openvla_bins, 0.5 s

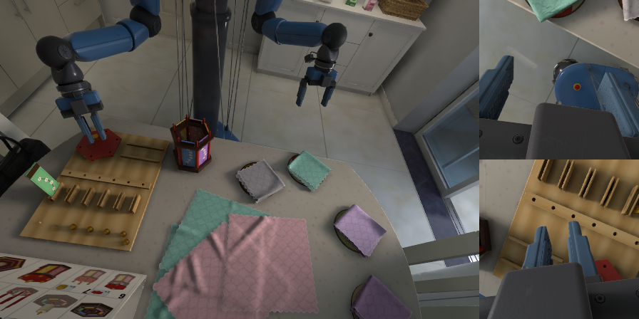R -417 -67 662, 14 87 48, -89 32 -33, 22. L 272 -215 853, -11 76 64, -98 4 -21, 94. Base. Camera 768, 15 -57 -81

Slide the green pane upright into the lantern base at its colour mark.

53 156 95 127 163 192 59 128 128 128 128 128 128 255 128 128 128
